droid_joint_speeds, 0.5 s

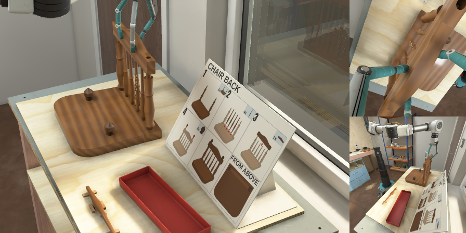R joints 68 69 -61 70 82 -97 -130, 524 -651 285, -3 5 -100, -64 77 6, 70, tips 0 -3 196, 52 30 200, -52 30 200. Torso joints 492. Base. Camera -964 -1198 1018, 81 23 -54, 27 -96 0

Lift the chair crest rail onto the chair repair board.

[-0.01, 0.14, -0.04, 0.42, 0.12, -0.01, 0.31, 0.69, 0.000, 0.000, 0.000, 0.000, 0.000, 0.000, 0.000, 0.000, 0.000, -0.001, 0.000, 0.000, 0.000]
